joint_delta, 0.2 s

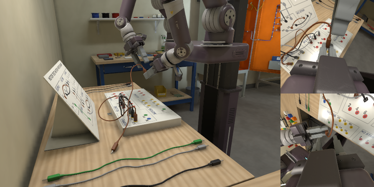R joints -16 40 -5 123 51 45 -58, 339 18 1070, -29 49 -82, 42 -71 -57, 40. L joints 9 28 45 127 -58 -64 -21, 329 61 1018, 42 -70 -58, -86 -51 0, 12. Torso joints 836. Base. Camera 635 876 1210, -29 -90 -31, -95 32 -3

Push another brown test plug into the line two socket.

R494508502494507496498500 L500500500500499500500488 B500500500
